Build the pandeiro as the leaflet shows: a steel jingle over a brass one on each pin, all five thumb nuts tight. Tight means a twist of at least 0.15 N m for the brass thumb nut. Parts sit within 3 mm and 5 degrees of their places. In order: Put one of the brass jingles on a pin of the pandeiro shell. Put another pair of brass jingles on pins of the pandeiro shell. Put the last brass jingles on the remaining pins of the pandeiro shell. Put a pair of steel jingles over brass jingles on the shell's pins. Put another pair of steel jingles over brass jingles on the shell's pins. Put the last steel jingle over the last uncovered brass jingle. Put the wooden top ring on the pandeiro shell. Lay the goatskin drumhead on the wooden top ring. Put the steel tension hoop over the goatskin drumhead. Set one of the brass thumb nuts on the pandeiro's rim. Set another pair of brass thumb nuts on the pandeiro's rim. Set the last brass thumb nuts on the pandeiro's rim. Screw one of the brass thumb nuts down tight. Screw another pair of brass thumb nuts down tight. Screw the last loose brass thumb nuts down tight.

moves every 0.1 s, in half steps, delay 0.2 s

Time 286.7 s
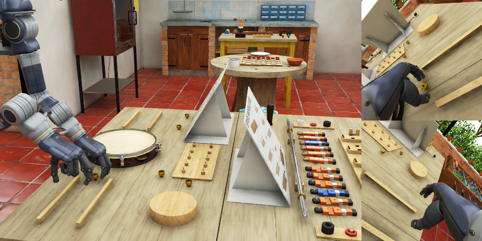C519 R420628497500600500600500493073t515502624i524591625m507590625r490540566l479539560e335613531 L421655559500600500402500518037t515479624i524428625m507427626r490460566l478461559e354613632

L498498500t500501500i500501500m500502500
Li500501500r500500499
Lt500499500i500501500m500501500r500499500
L498498498r500500499
Lr500500501
Lt500498500
hold
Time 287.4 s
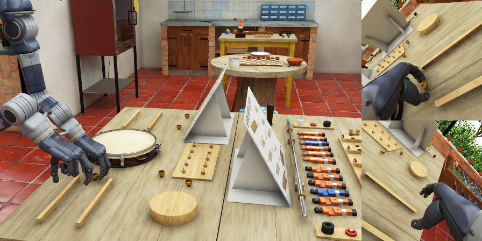C519 R420628497500600500600500493073t515502624i524591625m507590625r490540566l479539560e335613531 L421655558500600500402500518033t515478624i524430625m506430625r490460565l478461559e354613631

hold
Lt499493500i500508500m500509500
Lt499488500i500512500m500512500
Lt500489500i500511500m500511500
Lt500501500m500503500
Lt501497498i500500499m500503498r500500499
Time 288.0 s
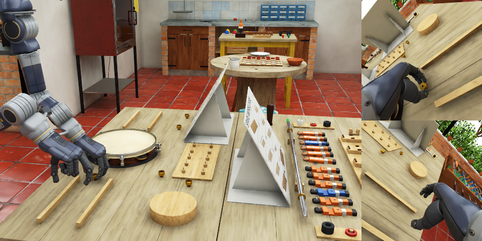C519 R420628497500600500600500493073t515502624i524591625m507590625r490540566l479539560e335613531 L421655558500600500402500518016t515470625i524440626m507438627r490460566l478461559e354613631

Lt501491497i499502499m499505497r500500498l501499498
Lt501487496m499505497r500500497
L500496500t500489497i499503499r500500497l501499497
L498486502i499504498m500506497r500500497
L498474502r500500497l500500498
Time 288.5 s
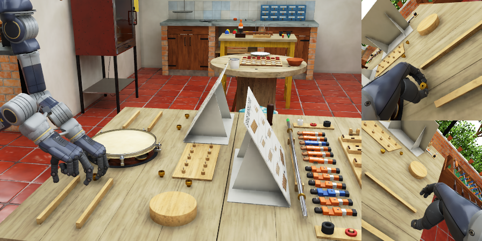C519 R420628497500600500600500493073t515502624i524591625m507590625r490540566l479539560e335613531 L421655558500600500402500518015t516469624i523440626m506438626r490460563l479460557e354613631

L497470505r500500497l500500498
L495472507500504500500t499494499i500503500m500505499r500500497l500500498
L496474511500512500500l500499498
L494472513500518500500r500499498l500499498
L491462518500526500500t500493498i500502499m500505498
